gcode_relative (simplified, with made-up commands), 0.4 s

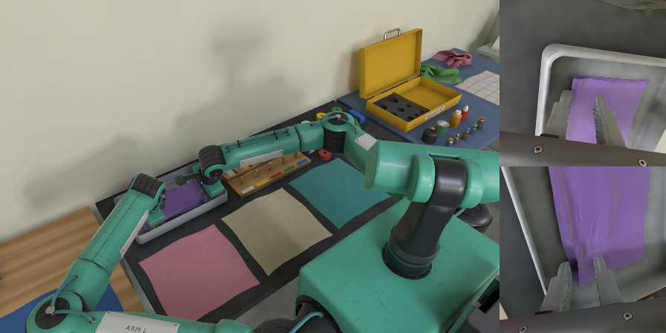R 693 55 886, 36 1 -93, 93 1 36, 26. L 691 251 887, 36 0 -93, 93 2 36, 26. Base. Camera -89 434 1748, 61 -44 -65, -59 -81 0

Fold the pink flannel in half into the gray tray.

T1 G91 G1 X-11.8 Y-0.8 Z36.4 A0.1 B2.6 C0.0 S26.4
T2 G91 G1 X-11.9 Y0.1 Z35.9 A-0.1 B2.5 C-0.1 S26.1
